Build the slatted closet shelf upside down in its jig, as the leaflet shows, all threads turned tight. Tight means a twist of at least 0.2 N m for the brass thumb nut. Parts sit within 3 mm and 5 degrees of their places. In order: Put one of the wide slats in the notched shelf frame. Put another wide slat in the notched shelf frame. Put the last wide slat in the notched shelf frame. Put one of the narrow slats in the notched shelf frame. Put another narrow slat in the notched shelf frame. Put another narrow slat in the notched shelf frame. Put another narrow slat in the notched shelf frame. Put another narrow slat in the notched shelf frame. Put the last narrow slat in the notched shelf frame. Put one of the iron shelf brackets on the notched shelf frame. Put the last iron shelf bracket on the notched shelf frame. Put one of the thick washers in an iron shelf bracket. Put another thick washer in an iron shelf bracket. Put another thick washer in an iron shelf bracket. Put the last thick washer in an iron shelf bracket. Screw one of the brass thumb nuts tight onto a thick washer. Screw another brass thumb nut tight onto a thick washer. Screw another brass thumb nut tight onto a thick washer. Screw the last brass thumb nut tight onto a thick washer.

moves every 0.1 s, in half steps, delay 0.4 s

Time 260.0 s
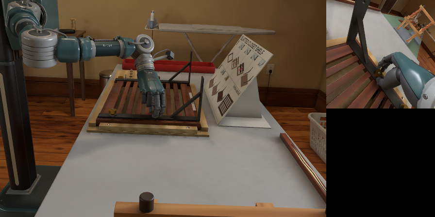C522 R498603489500600500540500408021t510530623i525565625m506566625r490541557l478541551e412550476

R498498502500462500500
R498498502500432500500e447484471
R498498500500410500500
R496498500500396500500
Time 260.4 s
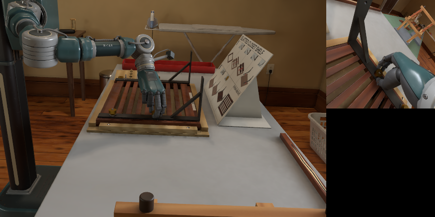C522 R498603490499600500544500410023t510529623i525566624m506568625r490541557l478541551e412550475

R496498502502394500500t501499500i500499501r500500501l501500501
R498496500502402498500t502498500i500500501r500500502l501499502
R500496500502410498500
R500498500500434498500i499499500r500500502
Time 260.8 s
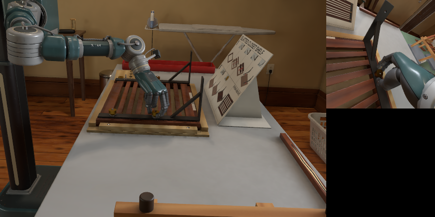C522 R498603490498600500585501447023t509529623i525566624m506568625r490541557l478541551e401547470

R500496502500466496500l500500501
Rt502500501i499501500r500500502l500500502
Rt503499501r500500502
Ri500502500r500500502l500500502
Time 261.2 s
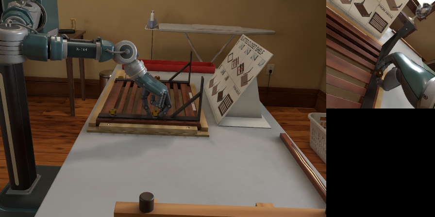C522 R498603490499600500600501505025t511527623i525566625m506568625r490540559l479540553e394546467

Rr500500502
Rt501500500r500500502l500500502
R496500500r500500502
R496500500500500502500r500500502l500500502
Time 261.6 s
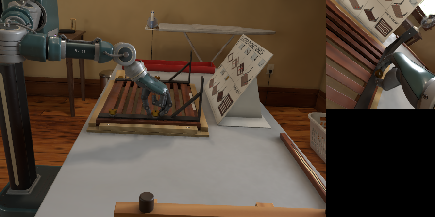C522 R498603490500600500600500509027t514526624i524567625m506568625r490540562l478540556e394546467

Rr500500502
Rr500500502
Rl501500501
hold
Rt500503500i500498500m501497500l501499501
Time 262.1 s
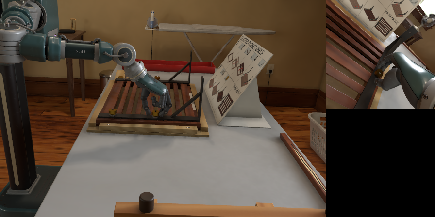C522 R498603490499600500600501509027t515526624i524568625m506568625r490540565l478540558e394546467

R500498504t500504500i500496500m501495500
R500498504500502498500t500504500m500495500
R500498504500506498500t500504500i500496500m500501500
R498498502500518500500t500499500i500496500
R498500502500544500500t501500500i499500500m500499500
R498500502500570500500t501511497i499496499m500492498r500500498l500500499e517496504
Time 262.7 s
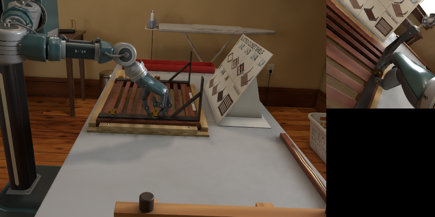C522 R498603490499600500600501509022t515529624i524565625m507565626r490540566l479539559e394546467

R496500502500586500500t502517495i499493498m499490497r500500497l500500497
R498498502500592500500t502518494i499490497m499491496r500500497l501500497
R498498504500594500500t504520493i498489496m499490495r500500497
R498498504500592500500t507522493i498489496m500488495r500500497l501501498
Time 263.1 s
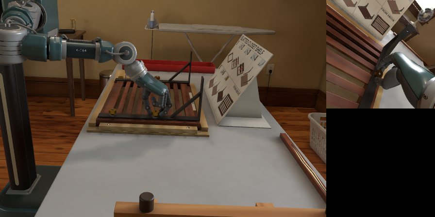C522 R499603490500600500599500489021t515529624i524564626m506565626r490540566l479539559e395546468

R498498502500578500500t510524491i497489496m500486494r500500497l500500498
R496498500500560500500t511525490m499484493r500500497l500500498
R494496501500536500500m499483493r500500497l500500498
Rt512524491l500501498
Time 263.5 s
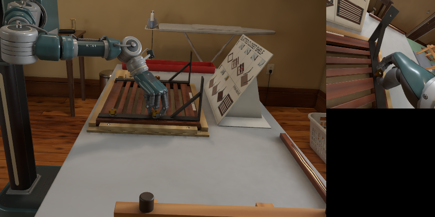C522 R499603490500600501574501433017t509532623i524561625m506565625r490540562l479539556e405548472

hold
R494498499t513524491m498482492r500501498l500501498
hold
hold
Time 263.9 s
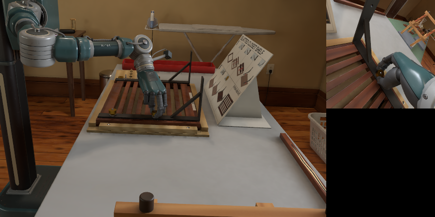C522 R499603491500600501547500412015t509533623i524560624m506566626r490540559l479540554e411550475

R494498499500530502500t514524490i497490496r499501499l500501499
R496496498500556502500
R496498500500560502500e545504530
R494498501500546500500i497488496m501484493r500502499
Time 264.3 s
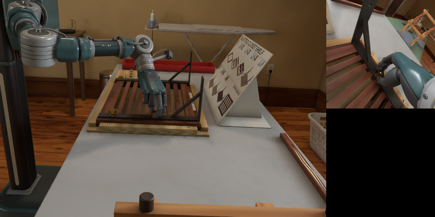C522 R499603491500600500546500411015t510533623i524560624m505565625r491541557l478541551e411550475

R492496499500528500500
hold
R492498501500504502500
Rt514525490m499483492
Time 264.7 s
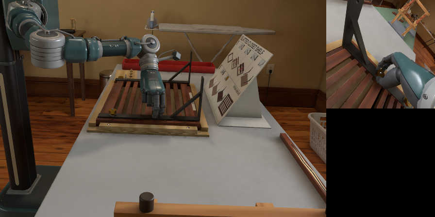C522 R499603490500600501517501402015t512533623i524561625m505564625r490542556l478542551e419551480

hold
hold
R494498501500530502500
R494498501500556502500
R494498501500562502500
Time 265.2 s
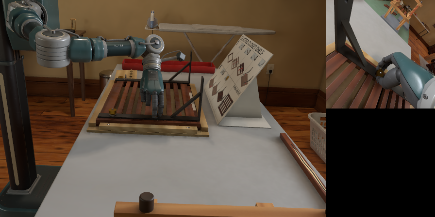C522 R499603490500600500510500400015t512533623i525561625m505565626r490543555l478542550e420551481

R490498501500548502500i497487495m500480491
R486498505502528502500t494518492i498491496m500483493
R487496509t491512495i498493497m500485494
Ri498492497m499488495
